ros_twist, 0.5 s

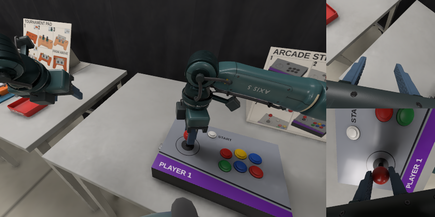R 409 -35 110, 0 0 -100, -99 -13 0, 33. L 436 329 200, 59 15 -79, 24 -97 0, 60. Base. Camera 114 9 457, 76 9 -65, 11 -99 0

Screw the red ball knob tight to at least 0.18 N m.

right_twist: {linear: {x: 0.000, y: 0.000, z: 0.000}, angular: {x: 0.00, y: 0.00, z: -0.01}}
right_gripper: {position: 0.048}
left_twist: {linear: {x: 0.000, y: 0.000, z: 0.000}, angular: {x: 0.00, y: 0.00, z: 0.00}}
left_gripper: {position: 0.060}
cmd_vel: {linear: {x: 0.000, y: 0.000}, angular: {z: 0.000}}
